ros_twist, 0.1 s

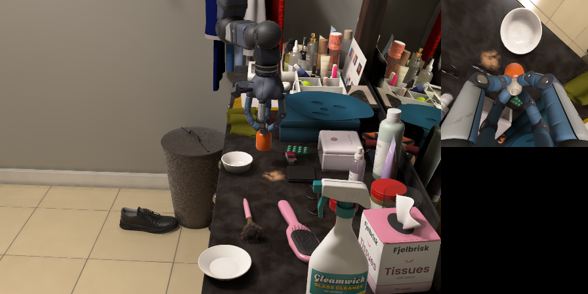R -189 -111 119, 0 0 -100, 100 -5 0, 18, tips 0 -17 146, 17 0 146, 0 17 146, -17 -1 146. Base. Camera -1503 -259 720, 87 18 -45, 20 -98 0

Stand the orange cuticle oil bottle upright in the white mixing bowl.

twist: {linear: {x: 0.000, y: 0.000, z: 0.000}, angular: {x: 0.00, y: 0.00, z: 0.00}}
gripper: {position: 0.003}
thumb: {thumb_x: 0.000, thumb_y: 0.000, thumb_z: 0.000}
index: {index_x: 0.000, index_y: 0.000, index_z: 0.000}
middle: {middle_x: 0.000, middle_y: 0.000, middle_z: 0.000}
ring: {ring_x: 0.000, ring_y: 0.000, ring_z: 0.000}
cmd_vel: {linear: {x: 0.001, y: -0.005}, angular: {z: -0.10}}
